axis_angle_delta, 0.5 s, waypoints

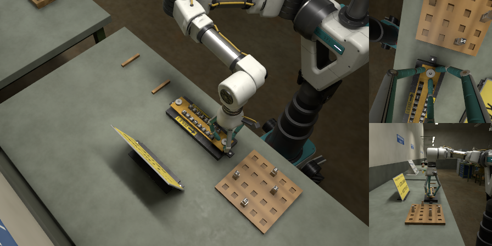R 451 2 55, 0 0 -100, 100 -8 0, 32, tips 0 -23 199, 19 11 199, -20 11 199. Base. Camera 878 383 1090, -29 -43 -85, -83 56 0

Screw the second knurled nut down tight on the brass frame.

position: 0.0 0.1 -0.1; rotation: 0.00 0.00 1.00 71.1; gripper: 3.3; thumb: 0.0 0.0 0.0; index: 0.0 0.0 0.0; middle: 0.0 0.1 0.0
base: 0.0 0.0 0.0
